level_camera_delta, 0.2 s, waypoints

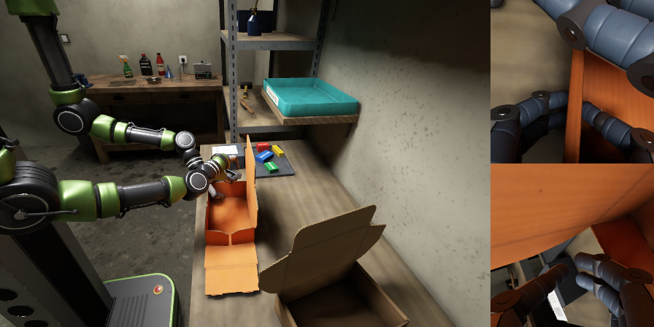R -29 481 688, 41 61 68, -30 80 -53, 5, tips 0 -12 145, 12 11 146, -12 11 147. L -84 577 669, 56 83 4, 9 -1 -100, 8, tips 0 15 143, 12 -10 143, -12 -10 143. Base. Camera 599, 1 55 84, 100 -1 0

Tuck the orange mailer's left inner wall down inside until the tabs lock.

R501525501499500498501t500500500i500500500m500500500 L501503502500500500492t500475486i500514495m500514495 B500500500
